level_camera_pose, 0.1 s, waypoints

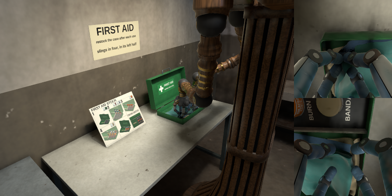R 368 807 1623, -10 99 1, 5 1 -100, 53, tips 0 -34 179, 36 -1 176, 0 38 178, -37 4 178. L 251 806 1492, -1 99 10, -100 -1 -5, 9, tips 0 14 178, 13 -1 176, 0 -14 175, -17 0 175. Base. Camera 1678, -2 40 92, 100 5 0
R592702656490599501505501400053t500500500i500500500m500500500r500500500 L563702623499599510400499495009t500500500i500500500m500500500r500500500 B500500500

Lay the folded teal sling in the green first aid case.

R592701656490600499505500400050t500501500i500502503m500497501r502497501 L562701623499600509400500495052t500522502i522500503m500478504r481499504
